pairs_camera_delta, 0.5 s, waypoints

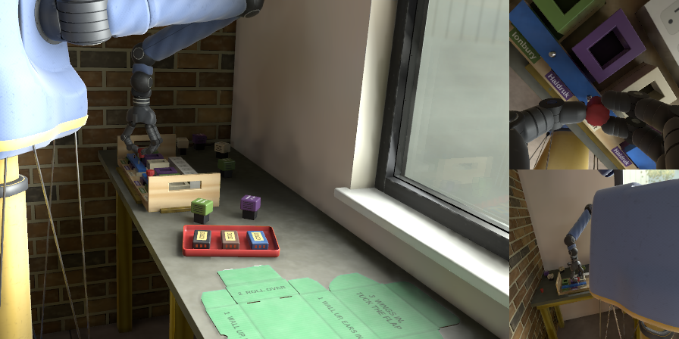R -420 -62 2125, -6 96 28, 95 15 -29, 14, tips 0 -19 158, 15 17 160, -15 19 159. Base. Camera 1518, 6 -96 -28

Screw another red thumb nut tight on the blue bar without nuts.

position x=-2 y=+3 z=-1 rotation rx=+2.4 ry=-35.3 rz=-10.1 grip=-14 thumb thumb_x=+0 thumb_y=+15 thumb_z=-8 index index_x=+0 index_y=-11 index_z=-6 middle middle_x=+0 middle_y=-14 middle_z=-8 | base forward=+0 left=+0 turn_left=+0.0
